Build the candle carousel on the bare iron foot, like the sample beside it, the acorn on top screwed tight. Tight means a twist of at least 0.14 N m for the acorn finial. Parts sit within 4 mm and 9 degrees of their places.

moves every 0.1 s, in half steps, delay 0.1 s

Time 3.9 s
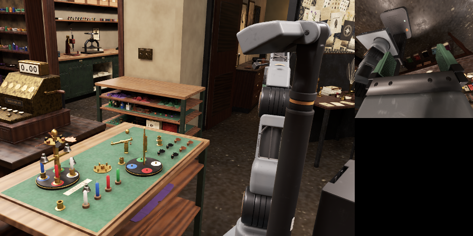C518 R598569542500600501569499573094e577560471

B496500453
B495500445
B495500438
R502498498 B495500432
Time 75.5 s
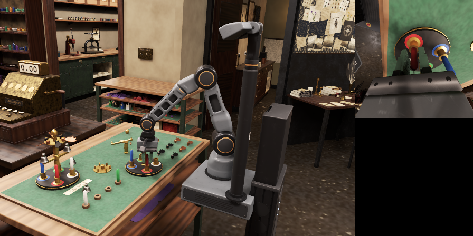C518 R467666582498600500400498493023e531560579

R500470498
R500448498
R500434496500502500500
R500434480498508500500
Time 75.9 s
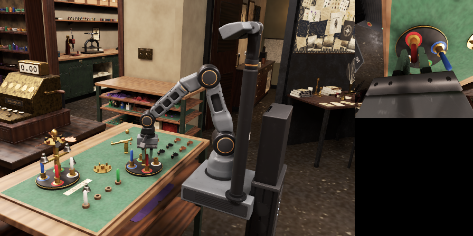C518 R468658582498600500400498493023e538558579

R498444460494516500508
R490464444490526500500
R478484436488534500500
R460506438488536500500
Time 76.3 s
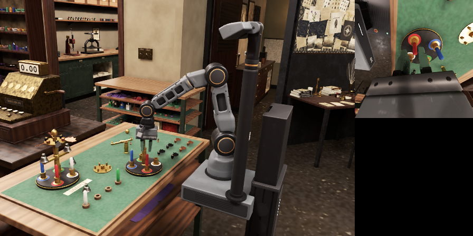C518 R466648572497600495400498508023e541557577

R444520446486536500500
R426534456488534502500
R416542467490530504500
R418544475492522504500
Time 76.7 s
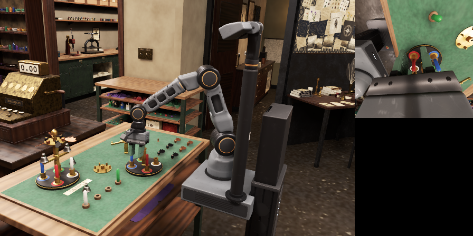C518 R453653561494599487406499534031e526562575

R430538484494514502500
R450528490
R466520494
R482510496500500502500
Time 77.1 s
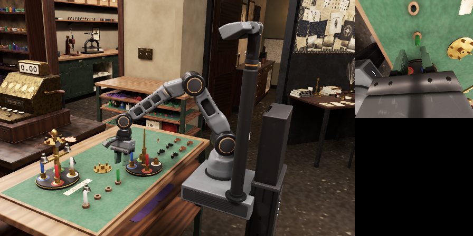C518 R439660558492598484409500542031e515569573

hold
hold
hold
R498508500
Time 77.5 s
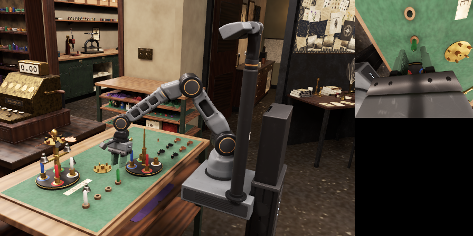C518 R438661557492598484409499542031e514569573

R498516498
R498526496
R498532494
R498536494
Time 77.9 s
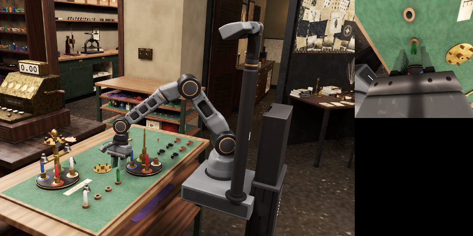C518 R437666557492598484409499542031e512571573

R498538494
R498534496
R498526498500500500478
R498514498
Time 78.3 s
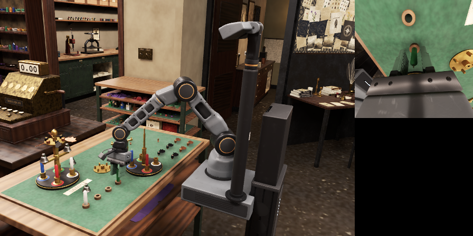C518 R437673556492598484409499542031e508574572

R498506498
hold
hold
hold
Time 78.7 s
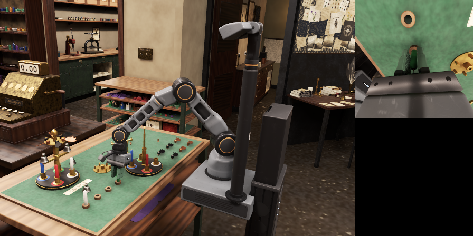C518 R436674555492598484409499542014e508574571

hold
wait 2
R500488500
R500474502
R498462506
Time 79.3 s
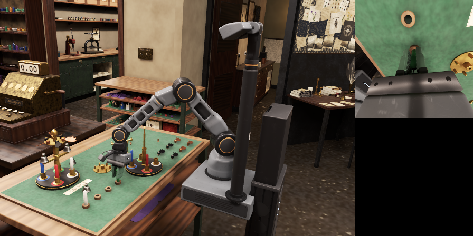C518 R436672555492598484409499542013e509573572

R494456516
R488456544
R484458574
R485468594
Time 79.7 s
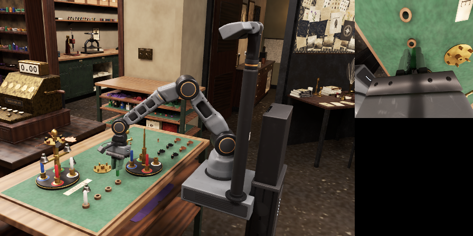C518 R435663562492598484409499542013e512571576

R491478600
R499484600
R511488600500502500500
R523494600
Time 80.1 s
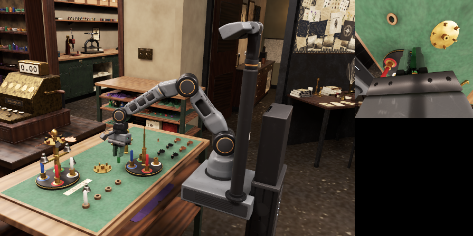C518 R434658584492598484409499542013e513570584

R537500596
R555504586
R566506574
R568508554
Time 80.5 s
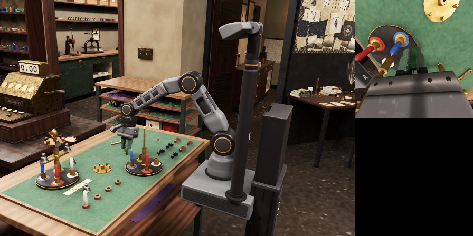C518 R443658604491598484410499543013e519567591

R562508536
R548508520
R534506510
R518504504
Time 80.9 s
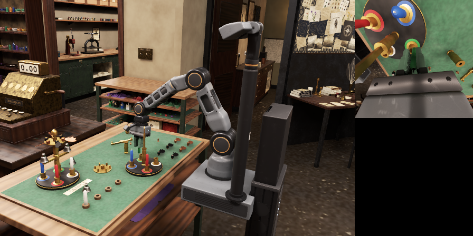C518 R455660611491598484410499543013e525564592

hold
hold
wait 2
R500502500
R500506500
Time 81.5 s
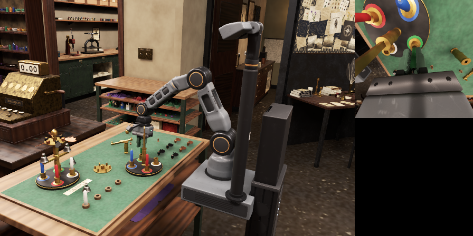C518 R457660611492598485410499543013e525564592

R500506500
R500506500
R500510500
R500512500
